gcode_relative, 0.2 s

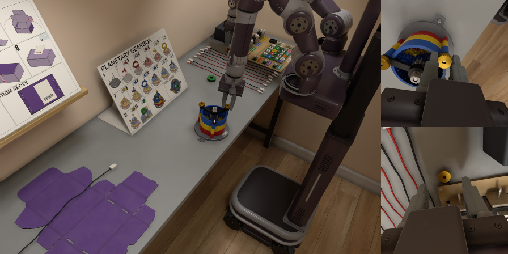R 580 -285 61, -1 0 -100, 1 -100 0, 56. L 285 290 113, 1 1 -100, -96 -28 -1, 22. Base. Camera -123 1292 948, 37 -64 -67, -83 -55 7

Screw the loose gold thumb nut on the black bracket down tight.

T2 G91 G1 X0.1 Y-0.1 Z0.0 A0.4 B0.7 C-23.9 S14.2
